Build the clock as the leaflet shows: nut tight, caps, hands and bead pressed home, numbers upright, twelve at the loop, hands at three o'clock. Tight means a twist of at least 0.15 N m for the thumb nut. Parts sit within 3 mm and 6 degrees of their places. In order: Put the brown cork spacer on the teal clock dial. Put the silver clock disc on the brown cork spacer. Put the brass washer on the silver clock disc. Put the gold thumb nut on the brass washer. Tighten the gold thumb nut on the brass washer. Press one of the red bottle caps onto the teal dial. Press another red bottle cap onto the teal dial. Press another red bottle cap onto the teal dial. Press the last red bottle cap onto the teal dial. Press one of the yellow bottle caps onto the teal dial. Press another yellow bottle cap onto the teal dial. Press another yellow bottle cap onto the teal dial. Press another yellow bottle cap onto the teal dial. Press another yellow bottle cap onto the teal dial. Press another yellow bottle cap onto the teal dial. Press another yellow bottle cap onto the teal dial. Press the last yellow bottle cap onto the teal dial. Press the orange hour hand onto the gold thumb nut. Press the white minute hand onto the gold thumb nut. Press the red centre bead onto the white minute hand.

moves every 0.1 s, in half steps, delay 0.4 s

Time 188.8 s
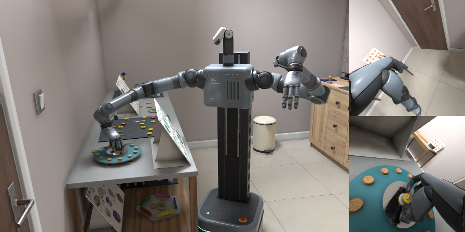C519 R412680653500600499565500424018t517522607i526570609m506543575r487540567e451612733 L622602585500600500538500592096t517513622i529394623m506393625r482393621e685612652

R498500500500528502500t501498499i500498499
R496500502500554502500t501501499i500496498m500500498r500500498
R498500504500578500500t501503498i499494497m500500497r500500497e501444562
R498500504498580500500t501503499i500496498
R498500504498572502500i500496498m500500497r500500497e503436532
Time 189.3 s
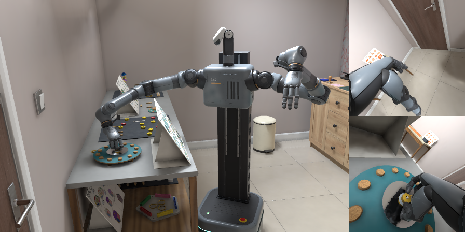C519 R411680654499600500551500414012t517526608i526566609m506543575r487540567e451610738 L622602585500600500538500592096t517513622i529394623m506393625r482393621e685612652

R498500504500564502500t501503499i500495498m500500497r500500497
R498500504498560500500m500500497
R500500502498556500500t500504499i499493498m500500497r500500497
R502500502498554500500m500500497e505504520
R504502502498558500500m500500497r500500497e503532524
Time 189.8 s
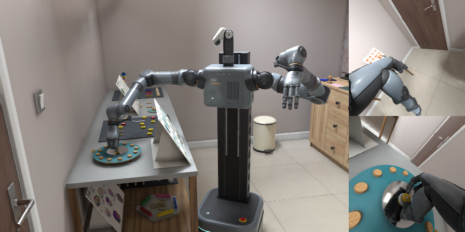C519 R411680654499600501487501401010t518527607i526564608m506544571r487540563e452595750 L622602585500600500538500592096t517513622i529394623m506393625r482393621e685612652

R502502502498578500500t501504498m500500497r500501497
R502502504498594500500
R502502504498600500500
R502502502500588500500t501503499i499495498
R502500500500558500500t500501500i500499500r500500501
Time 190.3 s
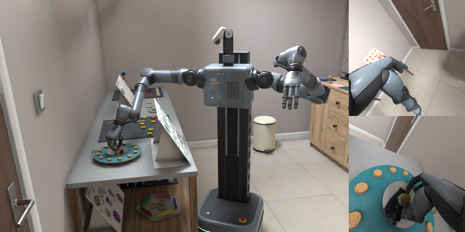C519 R411680655500600501436501423010t516527607i525564609m506544566r487540558e453598754 L622602585500600500538501592096t517513622i529394623m506393625r482393621e685612653

R502500500500526500500t500499500i500501500m500500501
R500500500502504500500t500498500i500502500
R498502500502480500500t500497500i500502500
R498502500502440500500t500497500i500503499
R498500500500412500500t500495500i500504500
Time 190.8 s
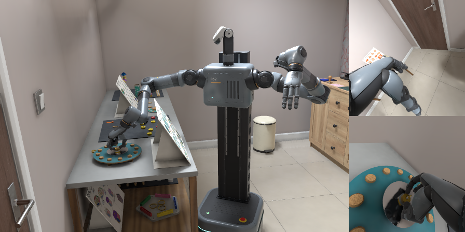C519 R412680656500600500403500475010t516527607i526565610m506544565r487541558e453610750 L622602585500600500539500592096t517513622i529394623m506393625r482393621e685612653

R498498498500410500500t501497500i501504500m500500501r500499501
R498498498500418498500t501499500m500500505r500499504e498446500 Le502500500
R498500498500426498500m500500506r500499506
R496498498500436500500t501501500m500500506r500500506
R496498498500440500500m500500504r500500504
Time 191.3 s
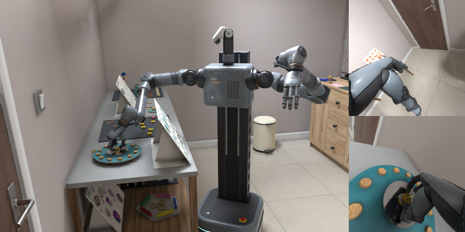C519 R412680655500600501424500435017t516522607i526569609m506544566r487541558e453604754 L622602585500600500539500592096t517513622i529394623m506393625r482393621e685612653

R498498498500442500500m500500503r500500503
R502500498500438500500e495534484
R504500498502430500500e497568482
R504500498502424498500
R502500500502412498500
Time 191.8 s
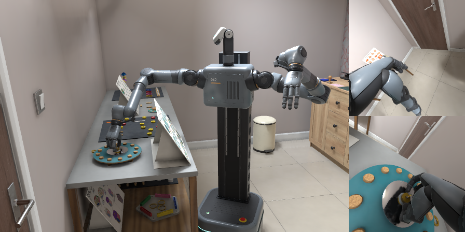C519 R411680655499600501477500403018t517522607i526570609m506543573r487540565e452595752 L622602585500600500539500592096t517513622i529394623m506393625r482393621e685612652

R504500498500400498500
R506500496500424498500
R506500498502466500500
R502500502
hold
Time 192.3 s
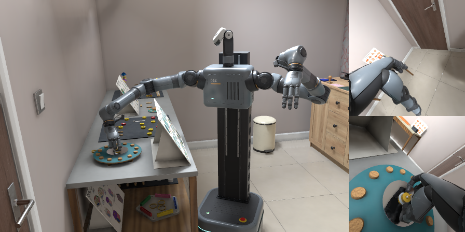C519 R411680654499600499554500416018t517523607i526571609m506543574r487540567e452613738 L622602585500600499539501592096t517513622i529394623m506393625r482393621e685612652

Rt500501500i500498499
R498502500500504500500t500505500i499494499
R498502500500510500500
R498502500500514500500
R500500502500514500500t500497500
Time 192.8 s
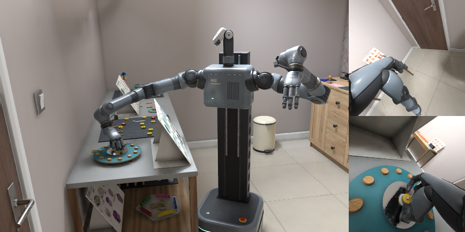C519 R412680654499600500566500425018t517523607i526570609m506543574r487540567e452615733 L622602585500600500538501592096t517513622i529394623m506393625r482393621e685612652

R500500500500516500500t501499499
R498502500500522500500t501502499i500496499m500500498r500500498
R496500502500548502500i500497499m500500497r500500497e498468548
R494500504500580502500t500502500
R498498506498588500500t500502500i500497499m500500497r500500497e503432566
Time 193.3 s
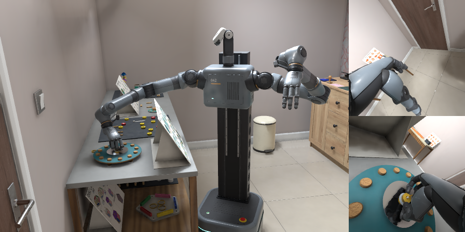C519 R412680654500600500558500419013t517525608i526566609m506543574r487540567e452615736 L622602585500600500539500592096t517513622i529394623m506393625r482393621e685612652

R500500504498574500500m500500497r500500497
R500500502498564500500t501502499i500496498m500500497
R500500502498560500500t501503499i500495498m500500497r500500497
R500500502498558500500t501504499i500495498m500500497
R502500502498558500500m500500497r500501497e505510520
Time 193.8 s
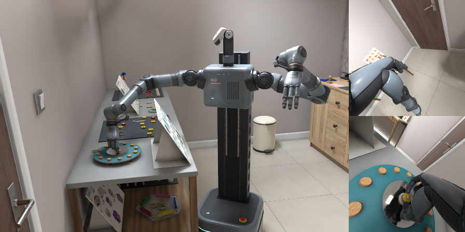C519 R411680655499600501500501400011t517527607i526565609m506544570r487540562e452602750 L622602585500600500539500592096t517513622i529394623m506393625r482393621e685612652

R502502500498560500500t501505499i500493498m500500497e507540522 Le498502498
R502502502498566500500r500501498
R502500502500586500500
R502502502500594502500t501504499i500495498m500501499r500501499
R502500502498568502500t500501499i500498499m500500501r500500501
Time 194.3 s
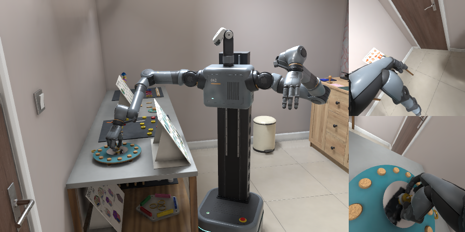C519 R411680655500600501453501412010t517527607i526564609m506544566r487541559e453598754 L622602585500600500538500592096t517513622i529394623m506393625r482393621e685612652

R502500500500532502500t500499500i500501500m500500501
R500500500500506500500t500498500i500501500
R498500500500484500500t501497500i500502499
R498502500502448500500t501497500i500503499
R498502498502420500500t501495501i501504500
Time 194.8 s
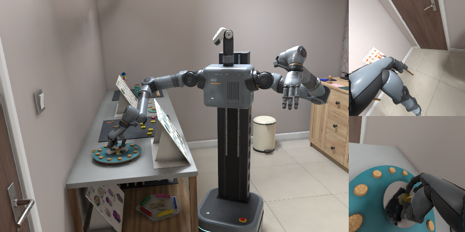C519 R412680656500600500409500458010t516527607i526564609m506544565r487541558e454611753 L622602585500600500539500592096t517513622i529394623m506393625r482393621e685612652

R498500498500416498500t500497500i500504500m500500502r500499501
R498498500500422498500t500499500m500500505r500499505
R496496498500430500500m500500506r500499506
R496498498500436500500m500500506r500500506
R500500498500440500500m500500505
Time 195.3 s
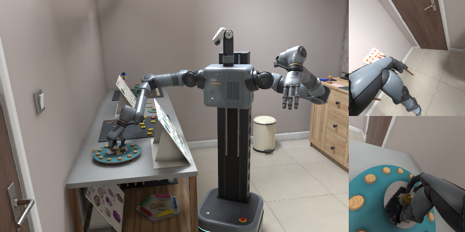C519 R412681655500600501439501421018t517522608i526569609m506544566r487541559e453603756 L622602585500600500538500592096t517513622i529394623m506393625r482393621e685612652

R502500498500438500500r500500502
R502500498502426500500e499570472
R504500498502414498500r500500501
R504502500502408498500
R504500496500404498500
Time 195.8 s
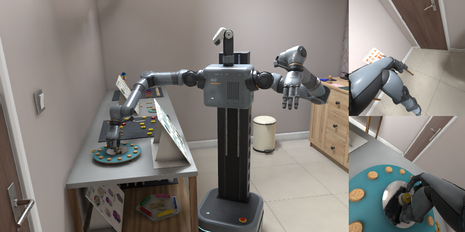C519 R411680655499600500494500400018t517522607i526570609m506543574r487540566e452602752 L622602585500600500538500592096t517513622i529394623m506393625r482393621e685612652

R506500496500432498500
R504500498502470500500
hold
hold
R500500502
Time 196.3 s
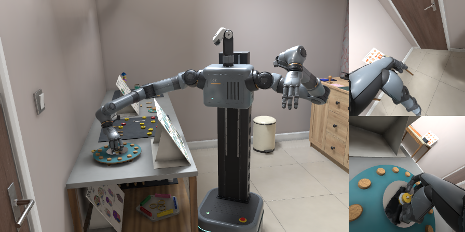C519 R411680654500600498562499421018t517522607i526570609m506544574r487540567e452616737 L622602585500600500539500592096t517513622i529394623m506393625r482393621e685612652

hold
Re498492500
Re494476498
R498498500e494468498
Re494468496
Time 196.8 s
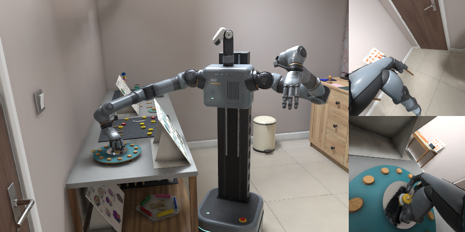C519 R412680654500600500566500425018t517522607i526570609m506544574r487540567e452617733 L622602585500600500538500592096t517513622i529394623m506393625r482393621e685612652

Re494468494
Re496468494
Re496470492
hold
hold
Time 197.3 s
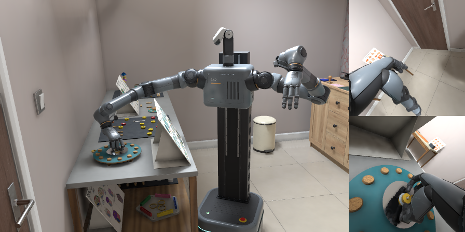C519 R412680654500600500566500425018t517522607i526570609m506544574r487540567e451612732 L622602585500600500539500592096t517513622i529394623m506393625r482393621e685612652

hold
R498498502500506500500t501503500i500497500
R496498502500512500500t500505500i499495500
R498498502500514500500
R500500500498514500500t500503500i500495500
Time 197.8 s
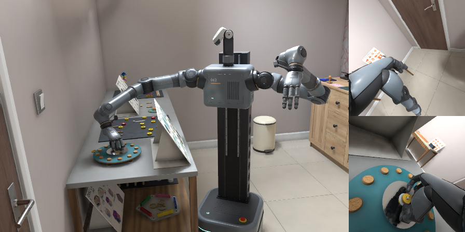C519 R412680654500600500566500425018t517522607i526570609m506544574r487540567e450606731 L622602585500600500538500592096t517513622i529394623m506393625r482393621e685612652

R500502500500514500500t500501500i500499500
R500506500500514500500t501504498i500494497m500500499r500500499
R500510500500514500500t502511496i499488494m500500497r500500497
R498510500500520500500t503516493i499484491e501484514
R498508502500548500500m500500497r500500497
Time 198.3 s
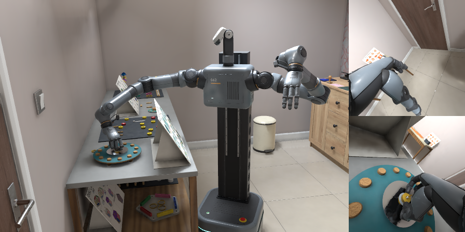C519 R411680654500600500558500418012t517526608i526566609m506544574r487540567e450605734 L622602585500600500539500592096t517513622i529394623m506393625r482393621e685612652

R496508502500580502500t503518493i499483492m500500497r500500497
R496508504500580502500m500500497r500500497
R496508504500562500500m500500497r500500497
R496508502500550500500m500500497r500500497
R496508502500548500500
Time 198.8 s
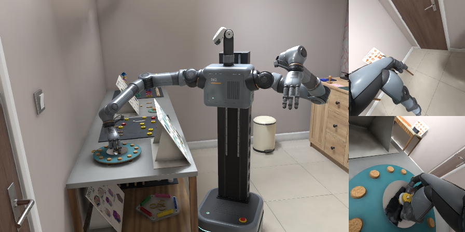C519 R411681654499600500522501402010t517527607i526564608m506544571r487540563e450597742 L622602585500600500539501592096t517513622i529394623m506393625r482393621e685612652

R496508502500548500500m500500497r500501498
R498508502500546500500
R498510502500548500500
R498510500500548500500m500501498r500501499
R498510500500548500500e501526512
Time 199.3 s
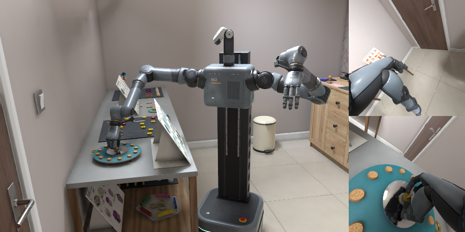C519 R411681655499600501473500404010t516528607i526564608m506544566r487540559e452589748 L623602585500600500538501592096t517513622i529394623m506393625r482393621e685612652

R500510500500556500500e501534512
R500510502500580500500e496546502
R500508502500598500500e493552480
R500508502498590500500e493552470
R500508500500568500500
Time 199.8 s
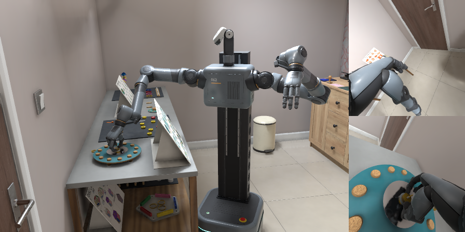C519 R411681655499600500434500425010t516528607i526564608m506545564r487542557e452593751 L622602586500600500539501592096t517513622i529394623m506393625r482393621e685613652

R500508500502536500500
hold
hold
Rt505517493r500501499
R498506498500498498500t502508497i499492496
